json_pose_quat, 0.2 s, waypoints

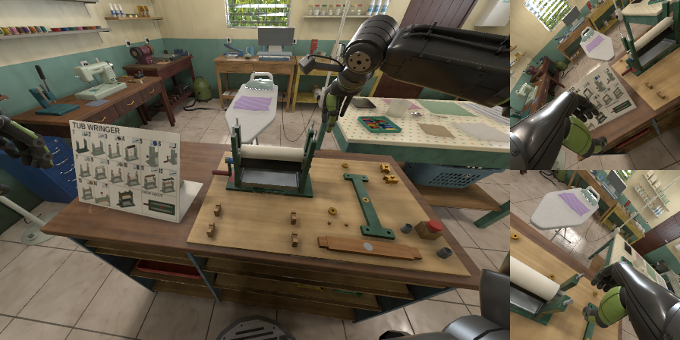R 537 -292 295, -2 -7 -100, 95 -31 1, 44, tips 15 18 124, 21 76 126, 4 77 125, -12 77 121, -27 79 109. L 353 329 342, 0 0 -100, -97 26 0, 44, tips 15 -18 124, 21 -76 126, 4 -77 125, -13 -77 122, -28 -79 109. Base. Head -8 42. Camera 105 -12 528, 73 -11 -67, -14 -99 0
{"right": {"position": [0.537, -0.292, 0.295], "rotation": [0.024, 0.808, 0.588, -0.027], "gripper": 0.044, "thumb": [0.015, 0.018, 0.124], "index": [0.021, 0.076, 0.126], "middle": [0.004, 0.077, 0.125], "ring": [-0.012, 0.077, 0.121], "little": [-0.027, 0.079, 0.109]}, "left": {"position": [0.353, 0.329, 0.342], "rotation": [0.001, 0.608, -0.794, 0.001], "gripper": 0.044, "thumb": [0.015, -0.018, 0.124], "index": [0.021, -0.076, 0.126], "middle": [0.004, -0.077, 0.125], "ring": [-0.013, -0.077, 0.122], "little": [-0.028, -0.079, 0.109]}, "base": [0.000, 0.000, 0.000], "head": [-0.143, 0.733]}

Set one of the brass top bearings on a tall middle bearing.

{"right": {"position": [0.529, -0.315, 0.252], "rotation": [0.024, 0.810, 0.585, -0.034], "thumb": [0.015, 0.017, 0.124], "ring": [-0.012, 0.078, 0.121]}, "head": [-0.142, 0.733]}
